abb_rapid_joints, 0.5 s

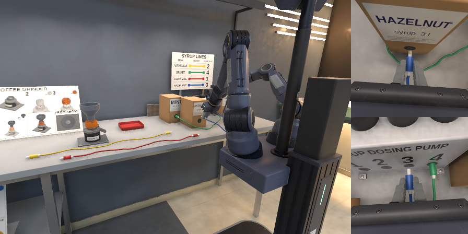R joints 4 51 26 74 -70 42 49, 696 -127 971, 57 1 -82, 1 -100 0, 14. L joints -57 30 -37 125 -66 16 85, 457 90 972, 57 1 -82, 1 -100 0, 15. Torso joints 523. Base. Camera -521 820 1293, 85 -45 -26, -46 -89 3
T_ROB_R: MoveAbsJ [3.9,51.5,25.7,74.1,-69.7,42.5,48.9], vmax, fine, tool0;
T_ROB_R: g_MoveTo 14.1;
T_ROB_L: MoveAbsJ [-57.4,29.6,-36.6,124.6,-65.9,16.1,84.6], vmax, fine, tool0;
T_ROB_L: g_MoveTo 14.5;
Set_torso [523.3];
Set_base [0.0,0.0,0.0];

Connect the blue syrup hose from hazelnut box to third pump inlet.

T_ROB_R: MoveAbsJ [3.8,56.6,24.0,69.7,-70.7,40.2,48.1], vmax, fine, tool0;
T_ROB_R: g_MoveTo 0.0;
T_ROB_L: MoveAbsJ [-56.9,38.5,-41.7,122.6,-71.2,6.8,91.5], vmax, fine, tool0;
T_ROB_L: g_MoveTo 0.2;
Set_base [0.0,0.1,0.0];
